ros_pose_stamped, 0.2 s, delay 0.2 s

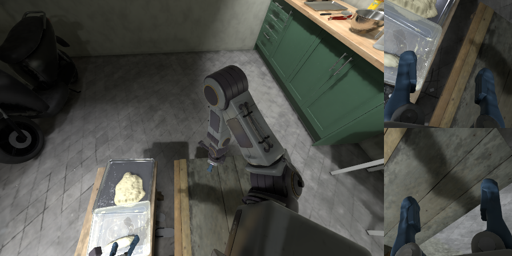R 199 -309 304, 0 0 -100, 0 -100 0, 72. L 372 135 312, 34 -53 -78, -73 -67 14, 69. Base. Camera 192 -62 974, 25 -48 -84, -89 -46 0
right_pose: {position: {x: 0.1992, y: -0.3093, z: 0.3039}, orientation: {x: -1.000, y: 0.000, z: 0.000, w: 0.000}}
right_gripper: {position: 0.0720}
left_pose: {position: {x: 0.3719, y: 0.1350, z: 0.3121}, orientation: {x: 0.874, y: -0.356, z: 0.270, w: 0.193}}
left_gripper: {position: 0.0690}
base: {forward: 0.0000, left: 0.0000, turn_left: 0.000}

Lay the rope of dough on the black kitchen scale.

right_pose: {position: {x: 0.1994, y: -0.3095, z: 0.3039}, orientation: {x: -1.000, y: 0.000, z: 0.000, w: 0.000}}
left_pose: {position: {x: 0.4153, y: 0.1762, z: 0.3058}, orientation: {x: 0.951, y: -0.090, z: 0.273, w: 0.117}}
left_gripper: {position: 0.0660}
base: {forward: -0.0001, left: 0.0000, turn_left: -0.001}
